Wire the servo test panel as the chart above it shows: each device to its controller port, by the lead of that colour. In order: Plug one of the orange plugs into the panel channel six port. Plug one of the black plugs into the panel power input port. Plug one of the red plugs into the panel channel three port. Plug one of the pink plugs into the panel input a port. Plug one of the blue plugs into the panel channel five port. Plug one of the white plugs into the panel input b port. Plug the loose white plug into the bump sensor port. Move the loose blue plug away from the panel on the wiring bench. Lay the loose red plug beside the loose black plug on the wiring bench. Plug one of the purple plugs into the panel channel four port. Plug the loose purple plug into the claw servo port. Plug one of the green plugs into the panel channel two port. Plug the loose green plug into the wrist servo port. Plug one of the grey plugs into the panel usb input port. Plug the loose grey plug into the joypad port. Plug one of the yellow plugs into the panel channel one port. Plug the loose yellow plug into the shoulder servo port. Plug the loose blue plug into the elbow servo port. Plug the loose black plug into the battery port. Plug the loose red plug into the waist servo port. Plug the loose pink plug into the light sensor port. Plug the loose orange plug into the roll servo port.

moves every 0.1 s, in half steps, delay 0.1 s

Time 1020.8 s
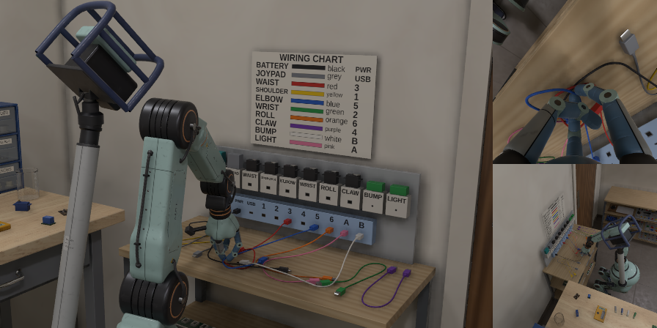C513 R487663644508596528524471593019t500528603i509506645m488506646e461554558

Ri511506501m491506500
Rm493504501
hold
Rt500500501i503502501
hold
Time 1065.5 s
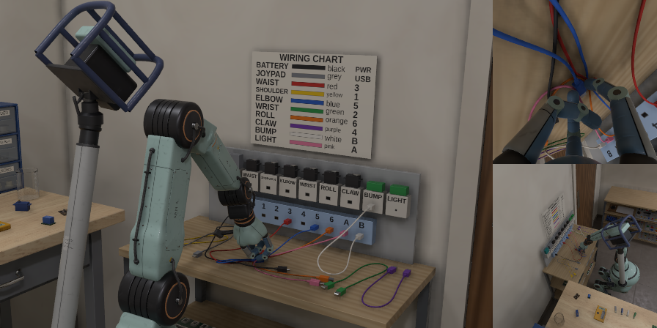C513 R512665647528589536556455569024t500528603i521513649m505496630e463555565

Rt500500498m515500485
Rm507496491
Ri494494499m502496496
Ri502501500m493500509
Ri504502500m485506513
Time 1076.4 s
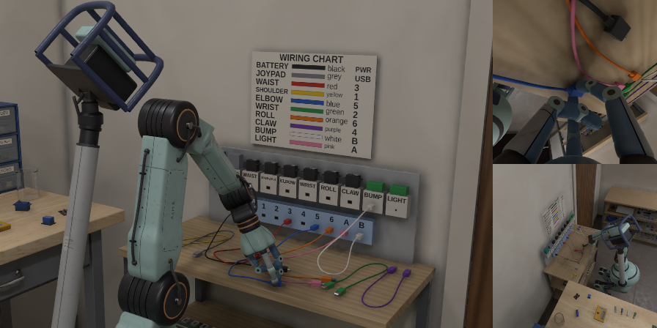C513 R521665612542590488586456475021t500528602i514503645m487504645e460554561

Ri504503499m494504499
Rt500500499i508505499m492505499
Rt500500498m492505499
Ri508504498m491505498
Ri507506501m494505501
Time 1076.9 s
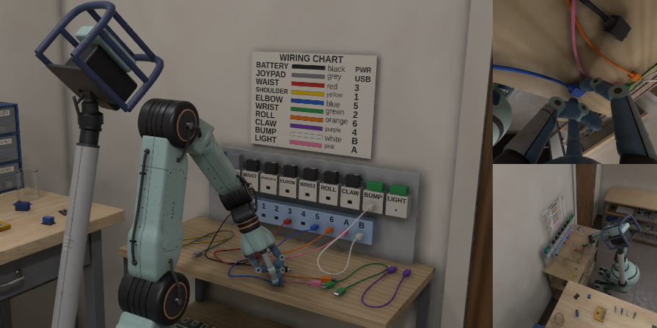C513 R521665612542590488587456475033t500528600i521508644m479509644e460554561

Ri504505502m497504502
Rt500500501i501504503m500503503
Rt500500502
hold
hold
R500488500
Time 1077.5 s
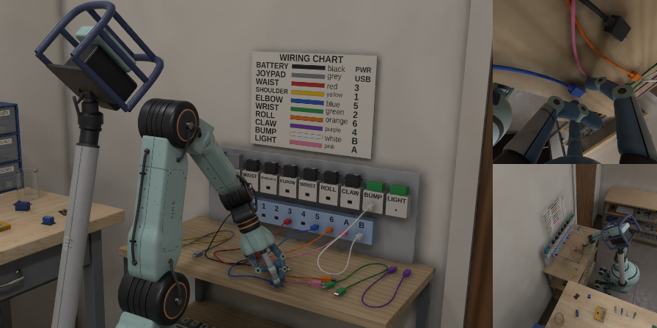C513 R521665612542590488587456475039t500528602i524513646m476513646e460554561

R499474502500498500500
R496458507500492500500
R495450515502482501500
R492452528502470501500
R489458538499458502500
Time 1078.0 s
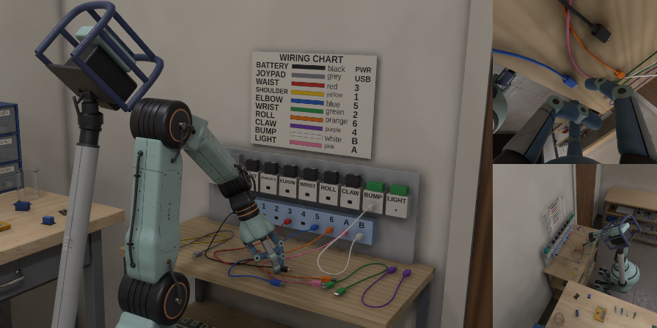C513 R519655615543590494589457487039t500528602i524513646m477513646e456554554

R489462543499452502500
R489464543500450503500
R488464545500448503500
R489466546502448501500
R491474545502450501500
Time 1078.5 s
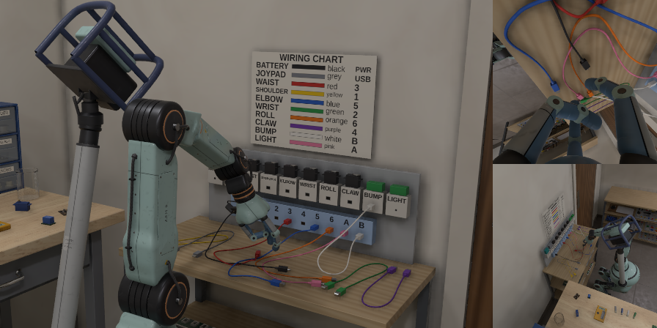C513 R516644628540591514586458530039t500528602i524513646m477513646e454553549

R491482545500450503500
R491496547500448503500
R492508546499450502500
R492512546499448502500
R492512546500448503500
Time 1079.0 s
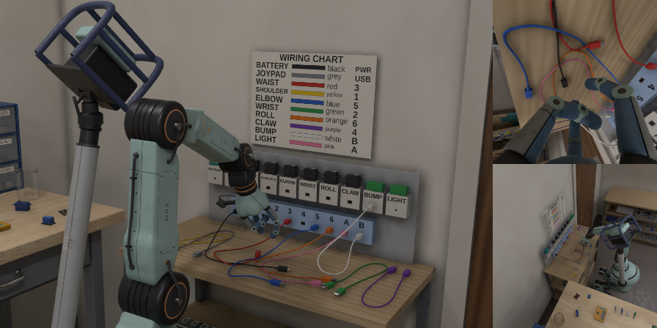C513 R513644641528592529563460567039t500528602i523513646m477513646e456554553

R492514546502450501500
R494516547500450500500
R495520543500454500500
R494524537500462500500
R495522524500474500500
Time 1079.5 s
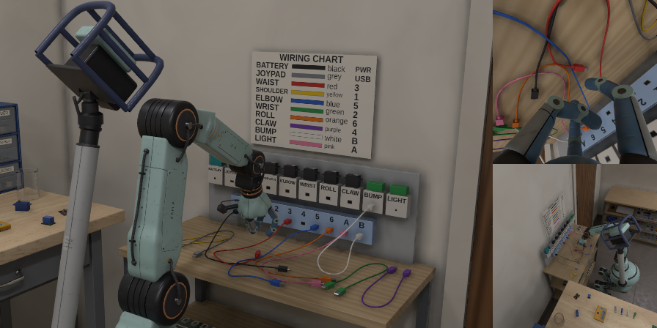C513 R511649653513592537529461587039t500528602i523513646m477513646e461555563

R497516513500484500500
R500508506
hold
hold
R500500500
hold
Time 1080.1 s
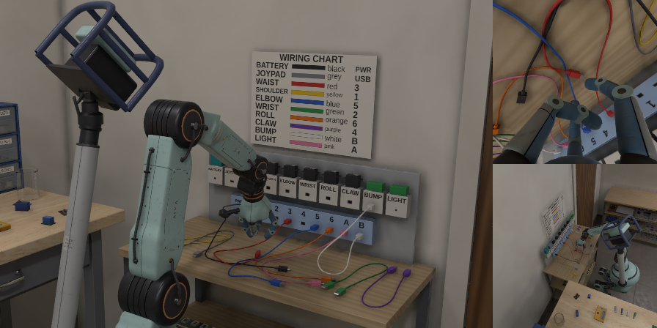C513 R510651655510592538523461589039t500528602i523513646m477513646e463555565

hold
Ri495498500m505497500
hold
hold
hold
hold
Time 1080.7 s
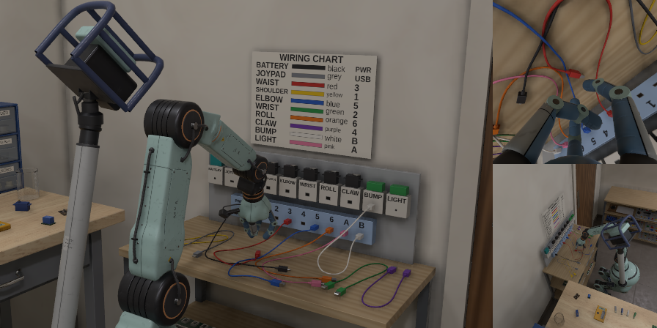C513 R510651655510592538523461589032t500528602i519511646m481511646e463555565

hold
hold
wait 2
R499522504504492501500
R498544509507484501500
R499552507507484498500
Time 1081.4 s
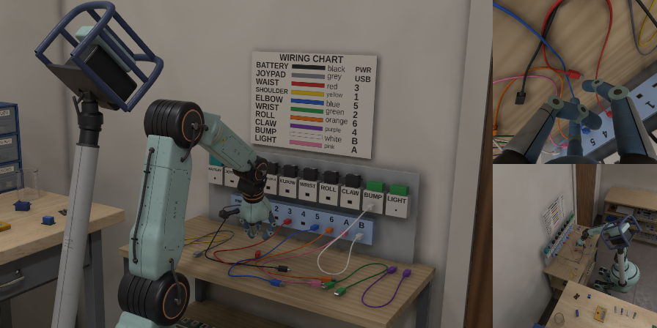C513 R510654656508591540519459589031t500528602i519511646m482510646e464556568

R499552504504488498500
R500540503503494500500
R502526501
R498514499
R498506499
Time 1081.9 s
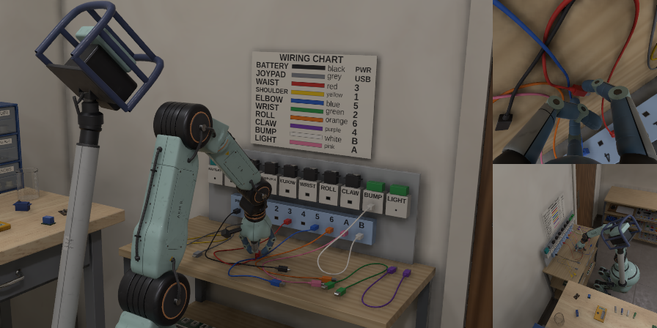C513 R510665657506590543512457589031t500528602i519511646m482510646e467557572

hold
hold
hold
Ri489493498m512493497
Ri483490491m517491491
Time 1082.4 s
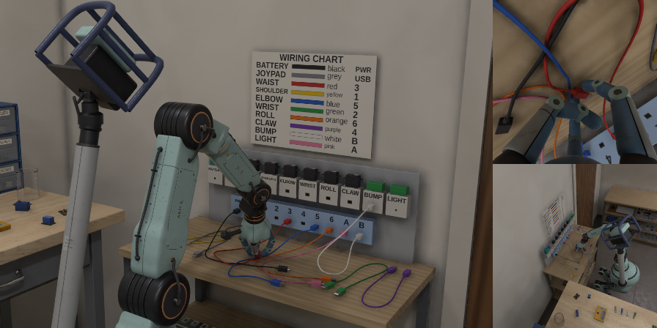C513 R510665657506590543512457589029t500528602i517510646m483510646e467557572

Ri483490490m517491490
Ri483492489m517492489
Ri482496489m518495489
Ri480499489m520499489
hold
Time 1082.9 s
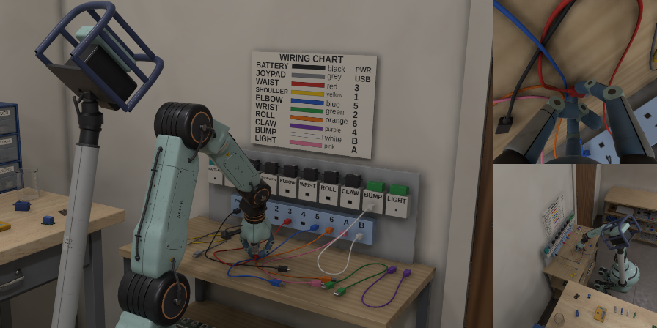C513 R510665657506590543512457589018t500528602i512502643m489502642e467557572

Rt500500498i480500489
Rm519499489
hold
hold
R500496500
R500488500
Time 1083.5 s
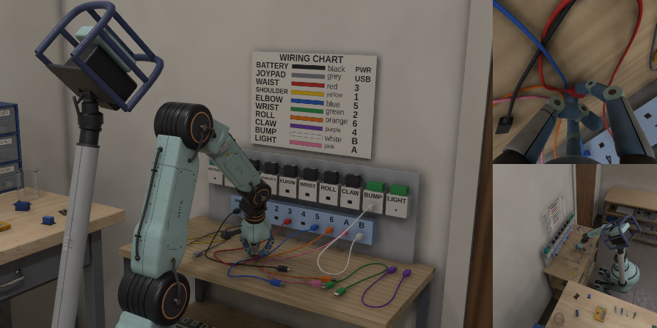C513 R510665657506590543512457589019t500528600i512503643m489502642e467557572

R501480498500506500500
R504474495500512500500
R505472494501520498500
R507474492500526500500
R504480493500522500500
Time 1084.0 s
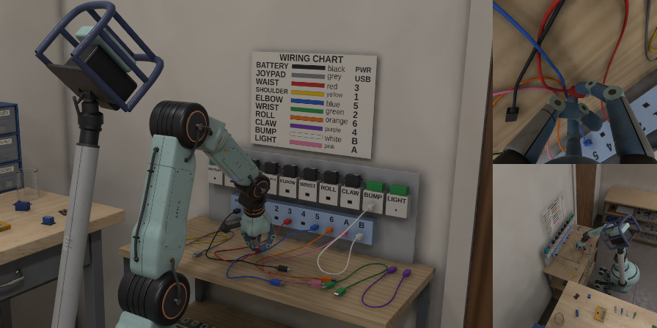C513 R511659656511590543523456587018t500528600i512503643m489502642e464556567

R503486497498516499500
R501494498
hold
hold
hold
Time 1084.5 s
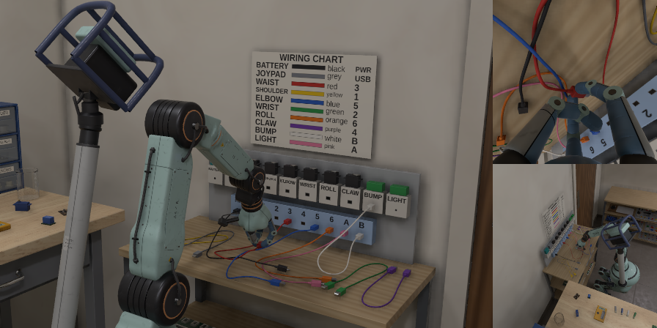C513 R511657655515590541531457585019t500528600i512503643m489502642e463556566

R501496498498504499500
R501492496497510497500
R501486493495520496500
R502480491491528495500
R504476490490530494500
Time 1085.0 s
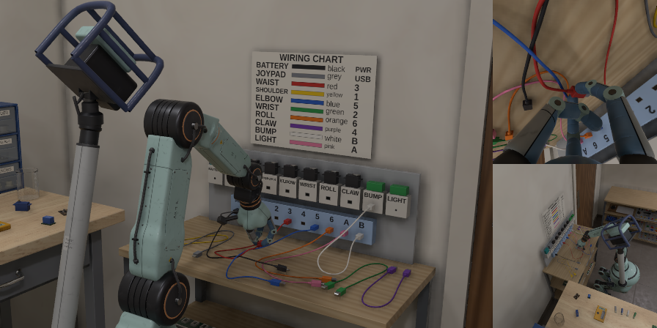C513 R512654653521591536539458582018t500528600i512503643m489502642e462555564

R505478488488532492500
R505486488487532491500
R505492491485532490500
R505498491485530490500
R505502491484530488500
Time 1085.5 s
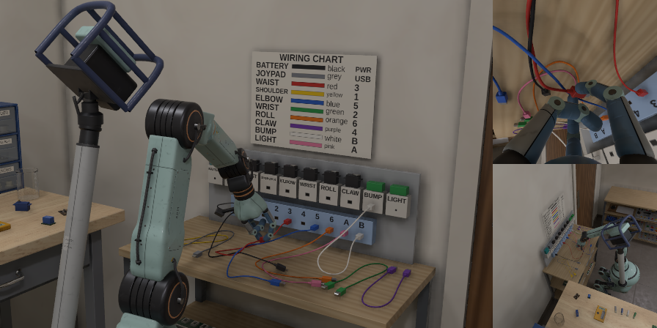C513 R514650650537592517558463572019t500528600i512503643m489502642e464556567

R504504490482530490500
R504504493481530491500
R505504491481530491500
R505506491480530493500
R505506491481530494500
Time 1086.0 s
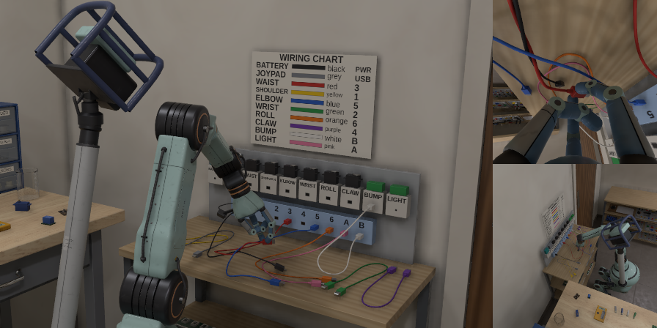C513 R515651647546588490574468559018t500528600i512503643m489502642e467559579

R507506492480530496500
R507506492478530495500
R507508492477528496500
R505512494477526499500
R508516497476526498500
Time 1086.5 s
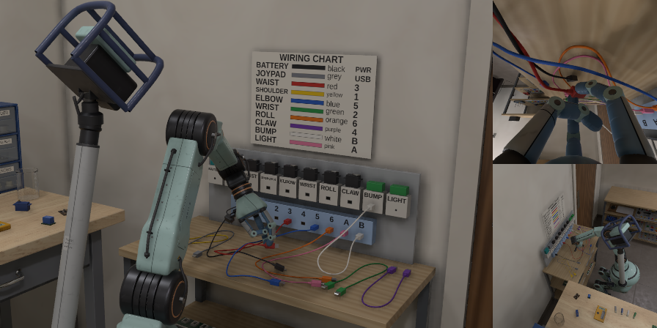C513 R517652644542581460587475542019t500528600i512503643m489502642e471567594

R508520499473524498500
R507524498472524499500
R506522500476520500500
R504522498482516500500
R504520498489510501500
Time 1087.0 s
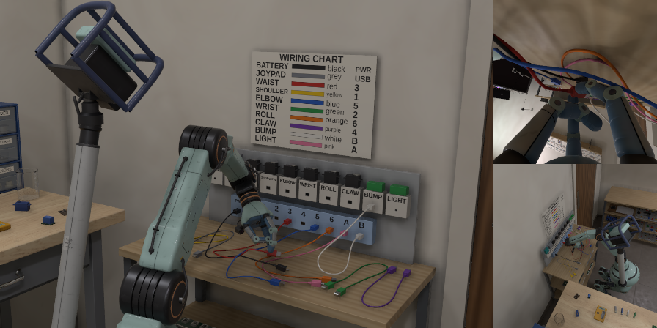C513 R518658643532569435595482527018t500528600i512503643m489502642e477579609

R503516500494504500500
R500512500
R500508500
R500504500
hold
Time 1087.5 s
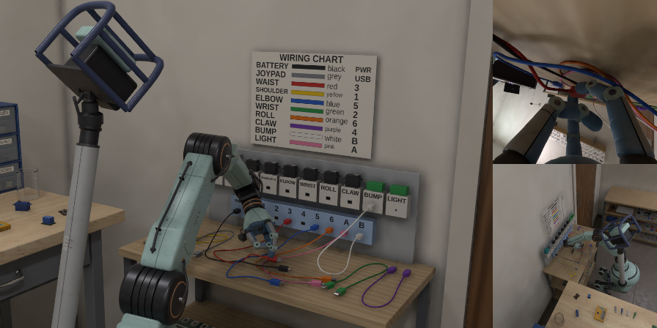C513 R519661642529566431595483525019t500528600i512503643m489502642e478582611

hold
hold
Rt500500502i499503497m501502497
Rt500499500i508505499m492505499
Rt500500499
Rt500500499i508504498m492504498
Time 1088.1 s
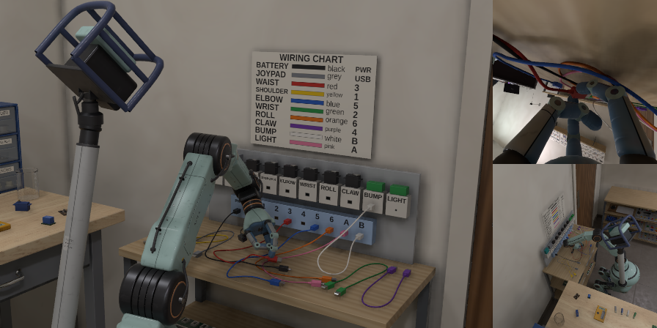C513 R519661642530566431595483525023t500528601i515506641m486505641e478582611

Ri509505499m490505500
Ri505504503m495504503
Rt500500501i500502504m501502504
Rt500500502i495500503m505500503
Ri496500503m504500503
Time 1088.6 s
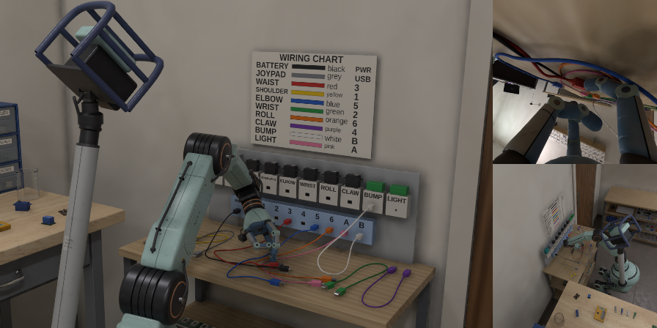C513 R519661642530566431595483525036t500528601i523511644m478511643e478582611

Rm501501503
Ri500501502
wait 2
R500498503
R499494507
R498488511
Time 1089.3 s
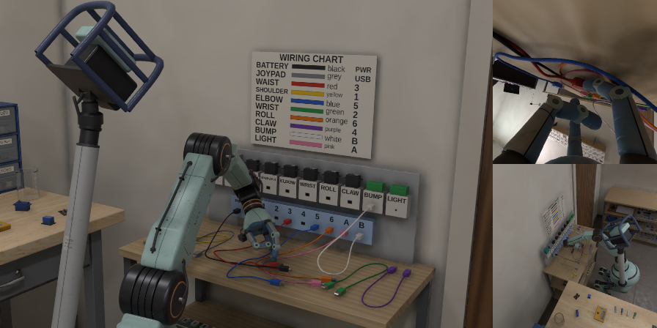C513 R519661643529566431595483525034t500528602i520512646m480511646e478582611

R498480511
R498474506503498500500
R497468503506496500500
R496470499511490499500
R495474496517484499500
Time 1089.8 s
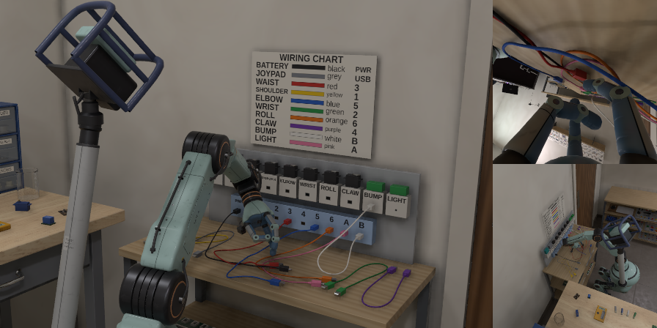C513 R518654645531568434595482527034t500528602i520512646m480511646e476578608

R495478493523480501500
R497482492526478501500
R497484492526478501500
R497484492526476504500
R498486490524476505500
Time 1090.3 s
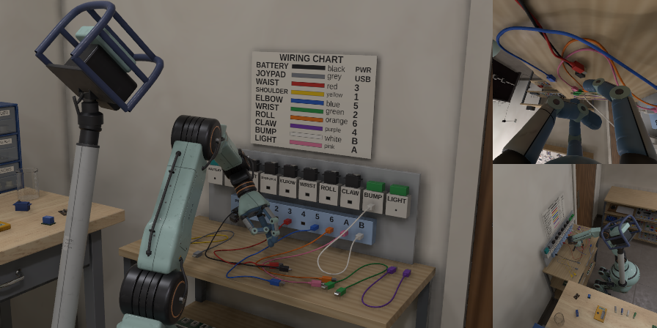C513 R517649644541581458588476541034t500528602i520512646m480511646e470565590

R498488490523476507500
R499490492522474508500
R499490492521474510500
R499490492521474510500
R501490490519476511500
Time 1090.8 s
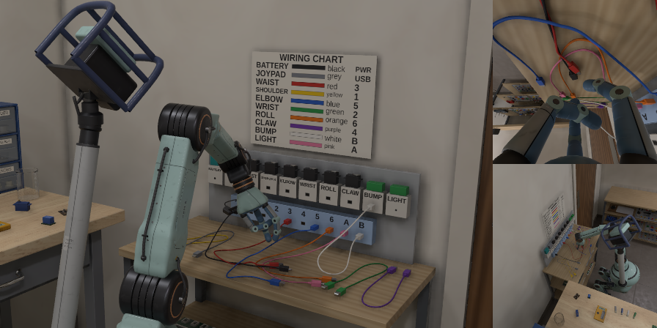C513 R517647642542590486578472556034t500528602i520512646m480511646e466557573

R501492490518476513500
R499492492518474513500
R499492492517474514500
R502492491517474514500
R502492491515476516500
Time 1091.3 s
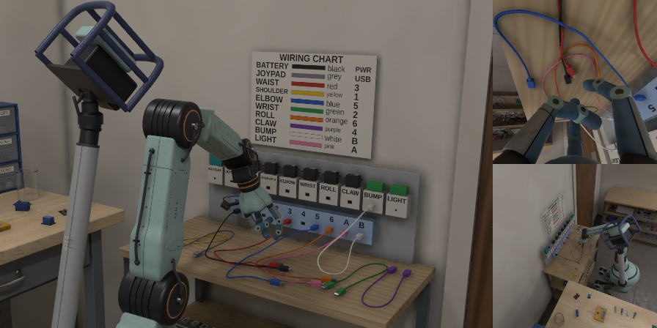C513 R517645640530595510567471569034t500528602i520512646m480511646e460554561

R501492493514478515500
R501494496509482511500
R503496497506488505500
R501498498503494503500
hold
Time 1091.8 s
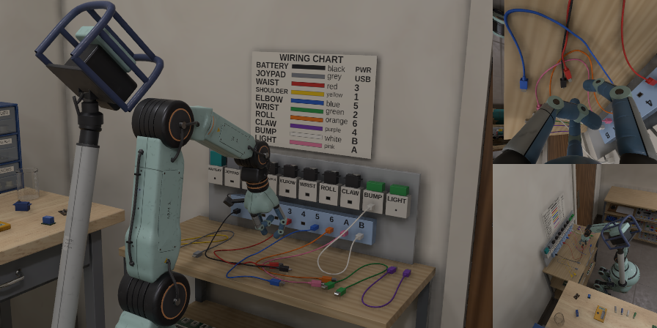C513 R517643639519595523558470576034t500528602i520512646m480511646e457554558

hold
hold
hold
Ri503502500m497502500
hold
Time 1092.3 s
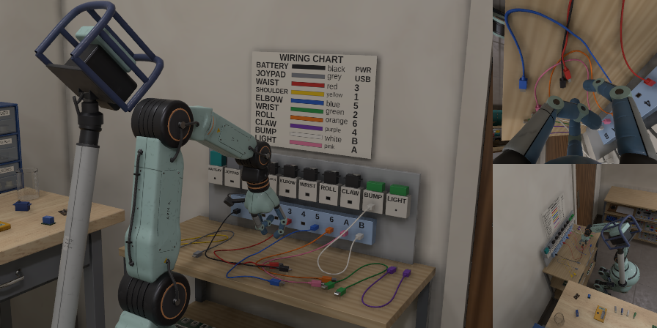C513 R517643639518595524558470576034t500528602i520512646m480512647e457554559

hold
hold
hold
hold
hold
hold
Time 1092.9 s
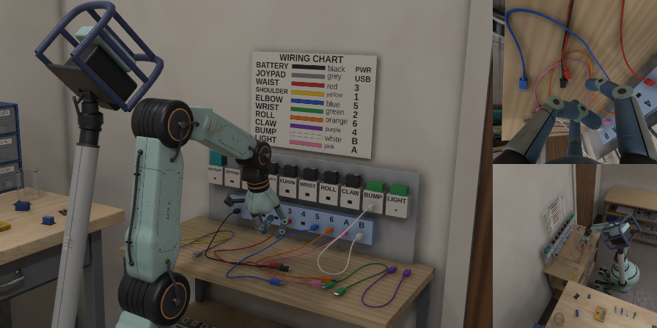C513 R517643639518595524558470576038t500528602i523513646m477513647e457554559

hold
R514496493
R530490486503500500500
R558484476505498497500
R580478466507496495500
R592476461507496495500
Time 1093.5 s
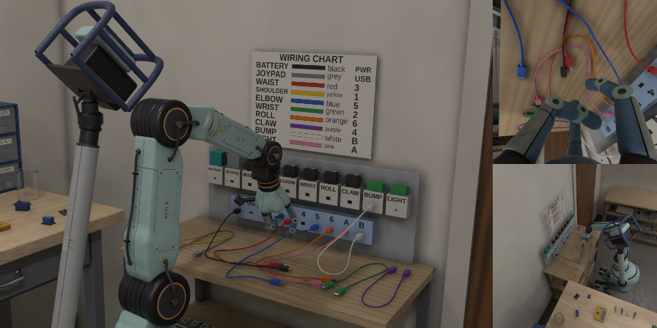C513 R528640634519594527556467576038t500528602i523513646m477513647e457554561

R600476457507498492500
R602476456507498492500
R603474454507496492500
R602476456508496494500
R603478457508496494500
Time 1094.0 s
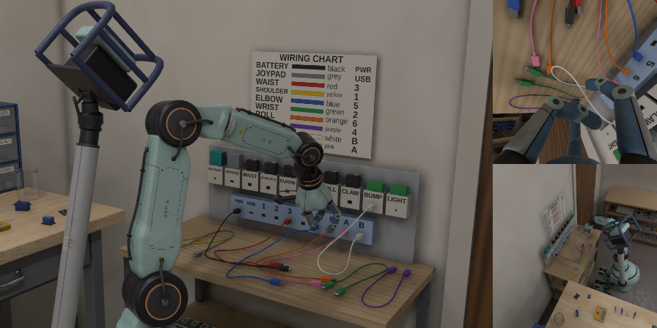C513 R556633623522591535551459575038t500528602i523513646m477513647e465556568

R601486466505498494500
R599496477505498494500
R599514496505498494500
R599530514505498494500
R598542527505498494500
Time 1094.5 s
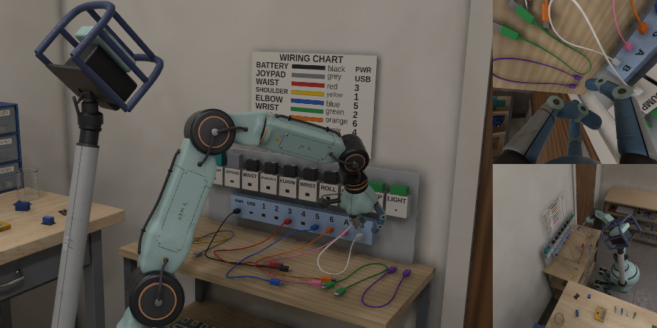C513 R584634619525588540547453574038t500528602i523513646m477513647e486563573

R597546531505498497500
R594548531505498497500
R589550529505498494500
R570550526
R550550519504500495500
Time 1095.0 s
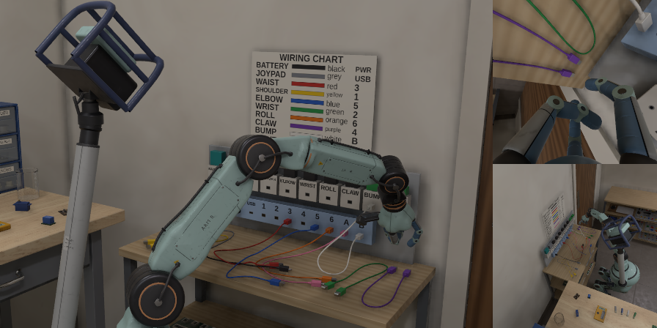C513 R609647627526586544545449574038t500528602i523513646m477513647e510579577

R525538511
R507526504
R499512502
R499504502
hold
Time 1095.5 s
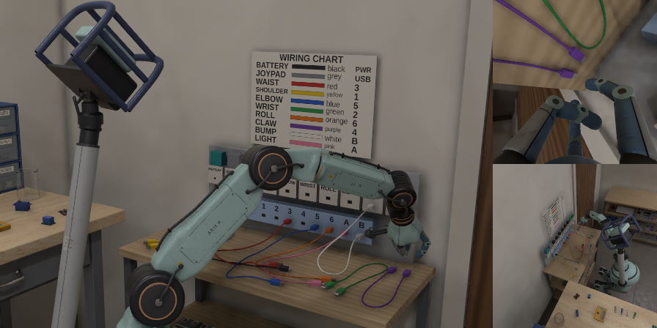C513 R612653629527585545544448573038t500528602i523513646m477513647e513582578

hold
R498518499502498501500
R495536496502496501500
R497548495500494500500
R495550496500494500500
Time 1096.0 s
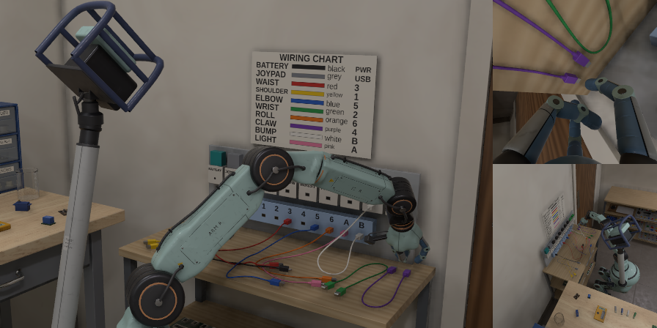C513 R611660628526585546542447574038t500528602i523513646m477513647e515583578

R497540497
R500526500
R500514500
R500506500
hold
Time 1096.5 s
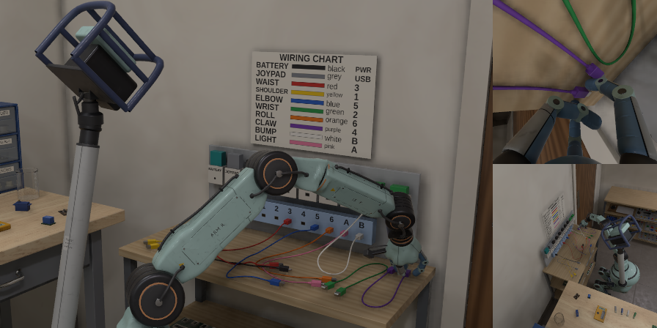C513 R611666628525585546541447574038t500528602i523513646m477513647e516585579

hold
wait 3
Ri492495501m508495501
Ri483490492m517490492
Ri483490492m517490492
Ri483490490m517490490
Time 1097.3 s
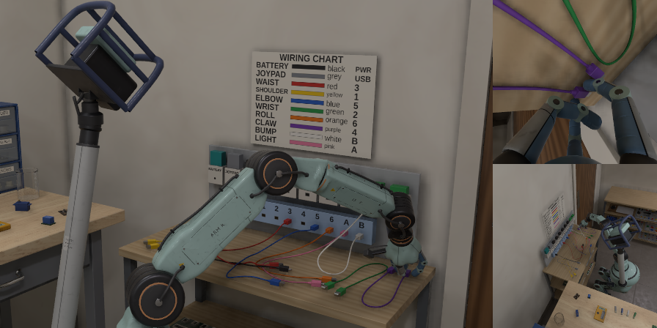C513 R611666628525585546541447574024t500528602i514508644m486508644e516585579

Ri483493489m517493489
Ri482495489m518496489
Ri483498490m518498490
hold
Rt500500498
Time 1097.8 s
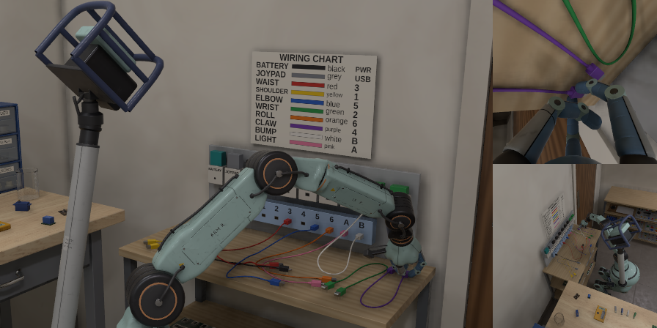C513 R611666628525585546541447574020t500528602i513502641m487502642e516585579

hold
hold
hold
R500490500
R500474500
R496450499
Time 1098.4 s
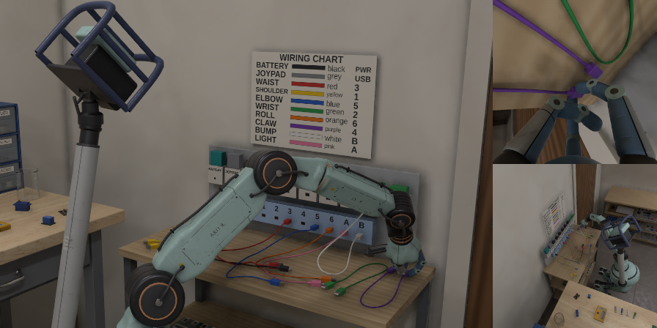C513 R611664628525585546541447574020t500528600i513502641m487502642e515584579

R491428498501500498500
R483412496503500497500
R476406495505500497500
R471398494505502497500
R472400492505502497500
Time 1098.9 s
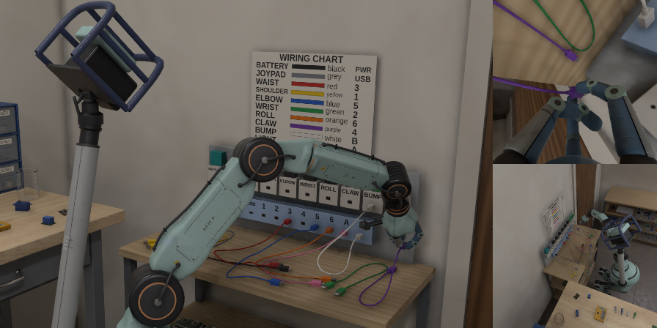C513 R606640627528583549540444572020t500528600i513502641m487502642e506575576

R472398492507502498500
R471396494507502498500
R471398494505502497500
R470400492507500495500
R471400494507500495500
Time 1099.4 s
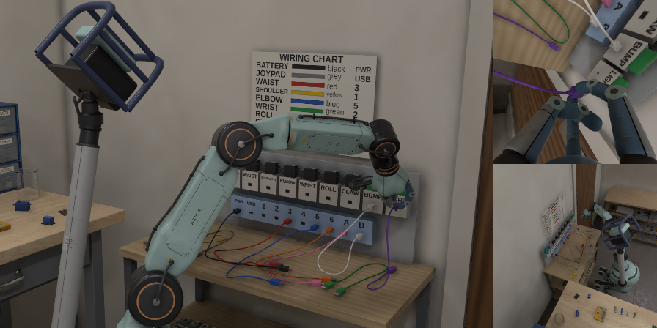C513 R598612624531579553540438568020t500528600i513502641m487502642e494566572

R471396494505502497500
R472400492507502498500
R472400492508502497500
R471398494510502495500
R473394498511500494500
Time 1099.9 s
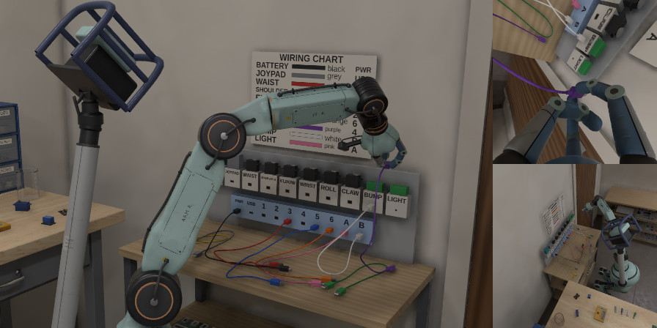C513 R590583622536573558539432562020t500528600i513502641m487502642e487562570

R477390499513500490500
R479390500516500490500
R480394501516500490500
R482400503516500490500
R485410503516498490500
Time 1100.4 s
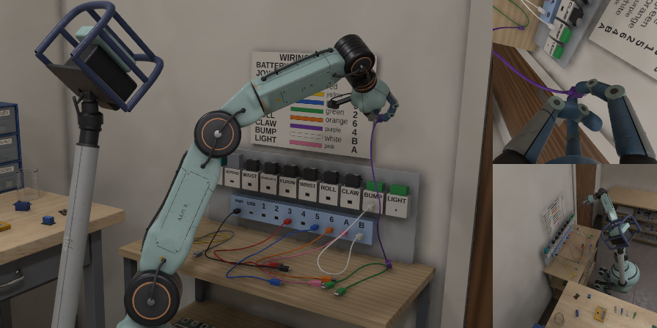C513 R584553623542561567532421552020t500528600i513502641m487502642e487562568

R487420502513498490500
R489432504512500492500
R490438502511500494500
R493454502508500497500
R497472500505500497500
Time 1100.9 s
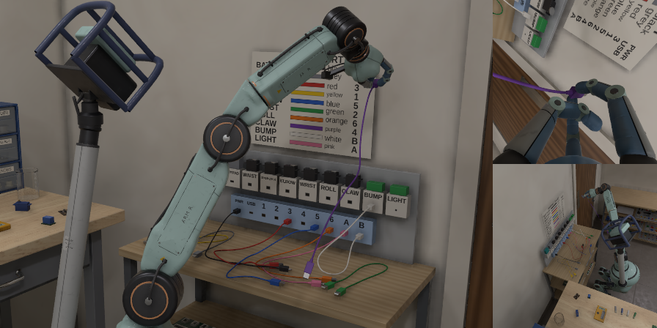C513 R581535623545552573527414544020t500528600i513502641m487502642e493564566

R499484502
hold
hold
R500500500
hold
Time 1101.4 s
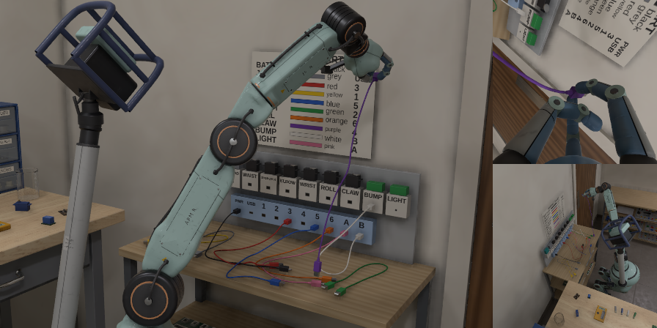C513 R581533623545550574526414543020t500528600i513502641m487502642e495565565

hold
hold
hold
hold
hold
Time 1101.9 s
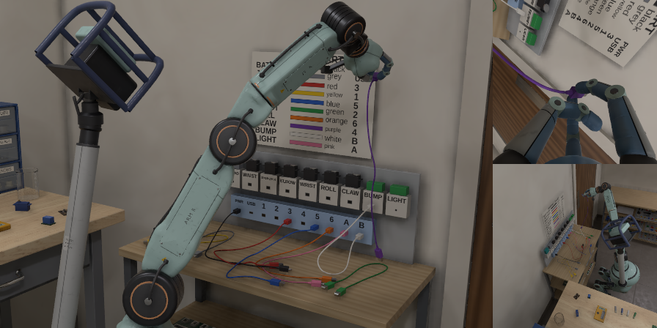C513 R581533623545550574526414543020t500528600i513502641m487502642e495565565

hold
hold
hold
hold
hold
